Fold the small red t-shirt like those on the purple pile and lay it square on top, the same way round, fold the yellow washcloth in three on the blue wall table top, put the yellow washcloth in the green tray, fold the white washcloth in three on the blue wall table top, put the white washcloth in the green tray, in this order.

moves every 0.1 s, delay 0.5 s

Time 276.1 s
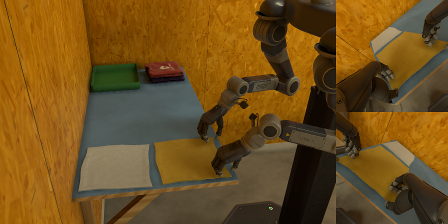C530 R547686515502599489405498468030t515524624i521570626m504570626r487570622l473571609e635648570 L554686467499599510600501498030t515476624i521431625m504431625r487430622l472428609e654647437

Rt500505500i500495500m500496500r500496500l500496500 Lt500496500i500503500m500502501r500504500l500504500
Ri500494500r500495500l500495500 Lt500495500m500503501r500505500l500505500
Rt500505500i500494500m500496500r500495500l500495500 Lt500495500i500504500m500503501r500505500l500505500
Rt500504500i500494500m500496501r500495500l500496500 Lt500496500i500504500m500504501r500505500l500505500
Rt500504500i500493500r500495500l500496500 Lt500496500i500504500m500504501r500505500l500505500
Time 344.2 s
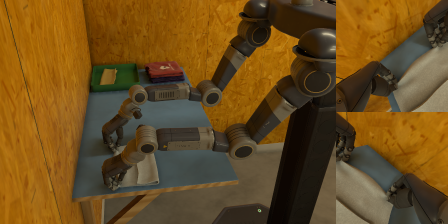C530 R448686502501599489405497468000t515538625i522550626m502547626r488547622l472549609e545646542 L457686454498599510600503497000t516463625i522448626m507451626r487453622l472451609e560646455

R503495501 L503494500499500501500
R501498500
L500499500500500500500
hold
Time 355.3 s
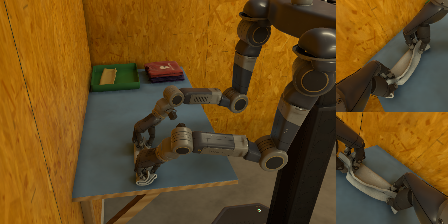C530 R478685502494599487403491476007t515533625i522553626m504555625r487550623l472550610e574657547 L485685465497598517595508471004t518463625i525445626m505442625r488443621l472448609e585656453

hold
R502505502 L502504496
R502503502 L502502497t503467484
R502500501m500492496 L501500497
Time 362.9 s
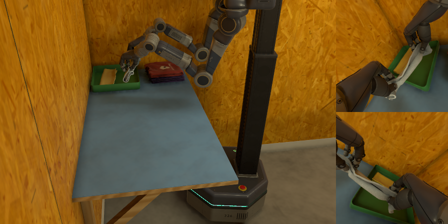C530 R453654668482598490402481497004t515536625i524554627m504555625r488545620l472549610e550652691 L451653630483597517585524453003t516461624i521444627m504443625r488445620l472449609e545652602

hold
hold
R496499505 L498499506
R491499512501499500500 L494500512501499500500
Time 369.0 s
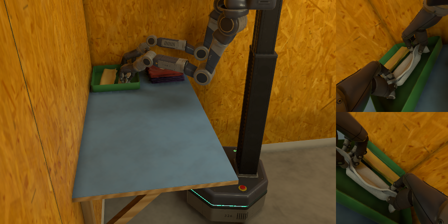C530 R438682696476597501404476486004t516536625i524554627m504555625r488545621l472549610e551653697 L442682659477595520588529462003t516461624i521444627m504443625r488445620l472450609e547651607

R501499500501500498500t500496500i499509500m500508500r500514501l499515501 L501500499501500498500t499507500i500494498m500495500r500492502l500489500
R501499500500500498500t500494500i500510500m500507500l500509500 L501500499t499510500i500494498m500495500r500493501l501490500
R501499499500500498500t500494500i499506498m500505500r500510500l501505499 L501499499500500498500t499510501i500495499m500496501l501494499
R501499499500500498500t500496500i499502498m500502500l501503499 L501498500500500497500t500505500l500496500
R501499499501500498500t500499500i500499499r500503500 L502499500501500497500t500501500i500500501l500498500
R502499499501500497500m500499500 L502499500501500498500t500499500m500501500
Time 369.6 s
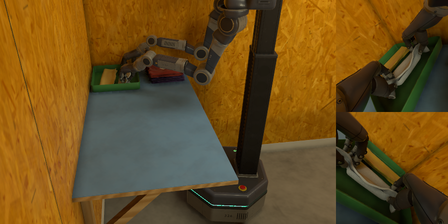C530 R438682697477597502404478486010t515535624i522559627m504560625r487555621l471560610e550653697 L442682659479596521589527462008t516463624i521440626m504440625r488440621l471441610e546651607

R502499499500500497500t500501500 L502499500500500497500t500496500i499500500r500505500l500504500
R502499500500500497500i500499500 L502498500500500497500t501492499i500502499m500503499l500505500
R503499500501500497500 L502499500501500497500t501494499r500505500
R503499500501500496500 L503499500501500496500t500498500i500501500l500503500
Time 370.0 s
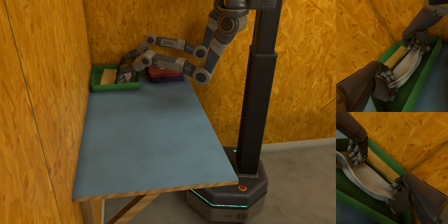C530 R438682697480598502403481486020t515529624i521565625m504564625r487564621l472565609e549652697 L442682659483596521589524462021t515471624i521436625m504436626r488436622l472435609e545650608

R503498499501500496500 L503498499500500496500
R503498499501500496500 L503498499501500496500t500501500i500499500r500501500
R504498500500500496500 L504498500501500496500m500501500r500501500
R504497500500500496500 L505498501500500497500
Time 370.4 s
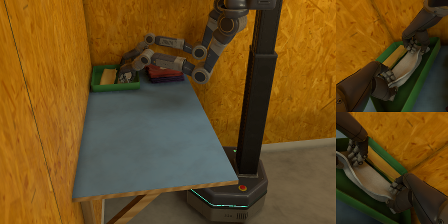C530 R439682697485599503402485486019t515530624i521564625m504563625r488564621l472565609e548651697 L443682659487597522590521463014t515466624i521437625m504438625r488440622l472438609e544649608

R504497500501500497500 L504497501500500497500t500501500
R504498500501500497500 L504497500501500497500
R504498500 L504498499501500497500
R504498499500500498500 L504499499t500503501m500497501r500493500l500494500
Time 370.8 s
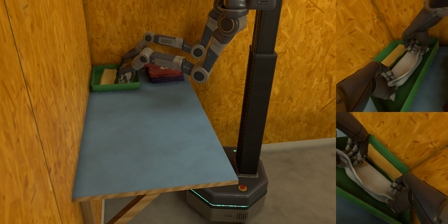C530 R440682697491600504401492485019t515530624i521563625m504563625r488564621l472565609e545650698 L444682659493597523592515463013t515466624i521437625m504439625r488442622l472440609e543649609

L502498500500500499500
L502499500m500498500r500495500
hold
hold
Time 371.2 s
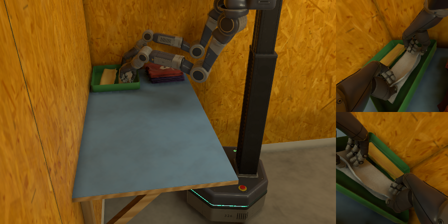C530 R442681697496600505401497486018t515530624i521563625m504563625r488564621l472565609e544650698 L446681659498597524592511463014t515466624i521437625m504440625r488443622l472440609e542648609

hold
hold
L501499499
hold
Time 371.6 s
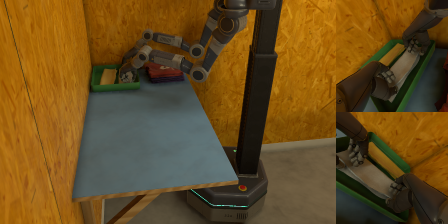C530 R442681697497600505401498486018t515530624i521563625m504563625r488564621l472565609e544650698 L447681659499597524592510463018t515469625i521437625m504437625r488436622l472435610e542648609

hold
R501494499 L501495499
R501490499 L501490499500500501500
R501487500500500501500 L500487499500500502500
R501486500500500502500 L501486500e499498505
R501485499500500502500 L501484500500500502500
R501483499500500502500 L500483499
R501482499500500502500 L501482498499500502500
R501482499499500503500 L501481498499500503500
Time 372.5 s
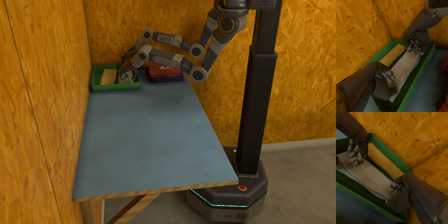C530 R442678697497600505401498485018t515530624i521563625m504563625r488564621l472565609e544649698 L446678659498597523592511463018t515469625i521437625m504437625r488436622l472435610e542648610

R502482498499500503500 L502482497500500503500
R503482497500500503500 L503482495500500504500
R503482495500500504500 L504483493499500504500
R503483494499500504500 L505483492499500503500
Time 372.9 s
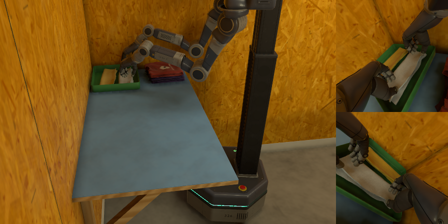C530 R442671697494600505401495485018t515530624i521563625m504563625r488564621l472565609e543649698 L446671659496597523592513463018t515469625i521437625m504437625r488436622l472435610e542648611

R503483494499499503500 L504483491500500503500
R504484494500499503500 L504485490500500503500
R504485494500500503500 L505487490500500503500
R504487493500500503500 L505488491499500503500
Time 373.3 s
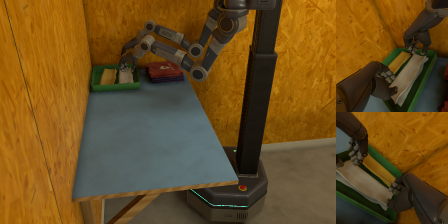C530 R443664696489599504402490486018t515530624i521563625m504563625r488564621l472565609e543649698 L447663657490597522591518463018t515469625i521437625m504437625r488436622l472435610e543648610

R503489494499500503500 L504489492499500502500
R503491495 L503491493500500502500
L502495495
R501498499
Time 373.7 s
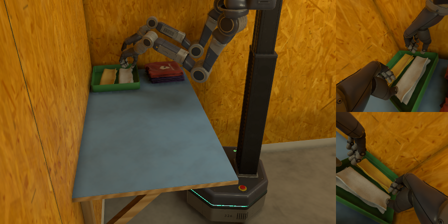C530 R444656693483599503402484485018t515530624i521563625m504563625r488564621l472565609e544649697 L448656653485596522590522463018t515469625i521437625m504437625r488436622l472435610e544649609

hold
L501499500
R501498499t500495500i500505500m500505500r500505500l500505500 L502498499t500504499i500496500m500496500r500496500l501496500
R503496498500500501500t500487500i500513500m500513500r500513500l500512500 L503497496t500513499i500488500m500488500r500490500l501489500
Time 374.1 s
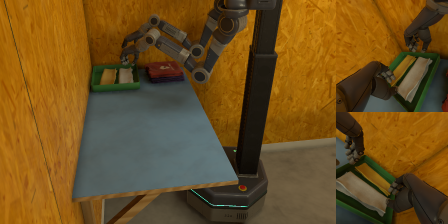C530 R445652691481598502403481485018t515530624i521563625m504563625r488564621l472565609e544650697 L449652650482596521589525463018t515469625i521437625m504437625r488436622l472435610e545650608

R505494495500501502500t500480500i500520500m500516500r500520500l500520500 L505495492500499501500t500520500i500481500m500480500r500483500l499481500
R507493494t500476500i500524500m500520501r500518501l499522498 L506493489499498502500t500525500i500476500m500476500r500478500l500481499
R508491493499500502500t500474500i500525500m500524501r500520500l500522495 L507492488499497502500t500524500i500475500m500480501r500479501l500477494
R507490492499500502500t500481499i500519500m500522500r500520500l501516494 L508491487t500519500i500479500m500479500r500478500l500481493
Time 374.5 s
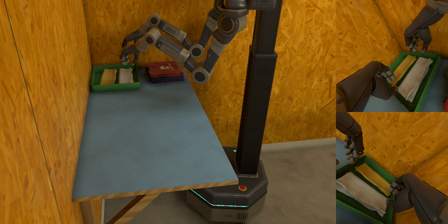C530 R444652691481598502403481485024t515527624i521566625m504566625r488567621l472569609e544649697 L450652650482596521590525463022t515471624i521434625m504434625r488434622l472432610e544650608

R508490492499501502500t500488499m500515499 L508491486499498501500t500513499r500485499l500488495
R509489492499501502500i500503499r500508499l500504498 L508490485499497502500
R509489491499500502500i500501500 L509489484499497502500
R509488491499500502500 L509489483499497502500r500499500
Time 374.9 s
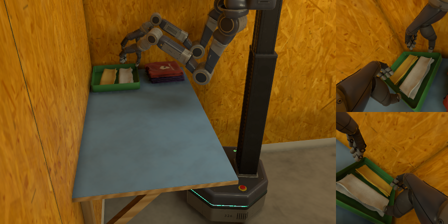C530 R447649689478598501403479486076t515501625i521594626m504590626r488589622l471594607e545650696 L451649646480596520590526465074t515497625i521407626m504409626r488411622l472409608e546651607

R510488490499501502500 L509489483499497502500
R510488490499501502500 L510488483499497502500
R510487490499501503500 L510488482499497502500
R511486490499501503500 L510488481499497502500
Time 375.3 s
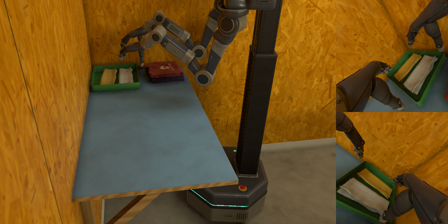C530 R450645686475597500404475487096t515489623i521604625m504604625r488604621l472603603e546651695 L455645639476596518591528469096t515510624i521396624m504396625r487396621l472397603e548652605

R511487490499500503500 L510488481499496502500
R511487490498500502500 L510488481499496502500
R511487490498501502500 L510488481499497502500
R510487489499501503500 L510488482499497503500
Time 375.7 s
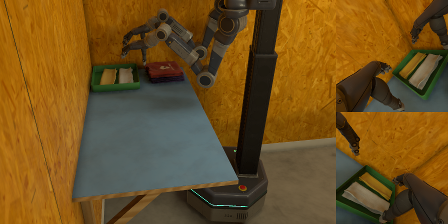C530 R454639681471596499405471489096t515489623i521604625m504604625r488605621l472603603e548652694 L458640632472595515591531472096t515510624i521396624m504396625r487395622l472397603e550653603

R510487489499501503500 L510488482499497502500
R510487491499501502500 L510488482499497502500
R510487491499500502500 L510488483499497502500
R510488491499500502500 L509489484499497502500
